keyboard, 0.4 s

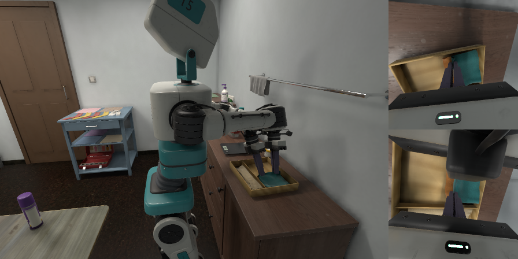R 339 548 816, 27 92 -28, 20 -34 -92, 2. L 419 550 833, 3 94 -34, 20 -34 -92, 5. Base. Camera 588, -1 35 94, 100 2 0

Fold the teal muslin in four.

R> a1 r2 w4 z12 L> r2 w1 z9
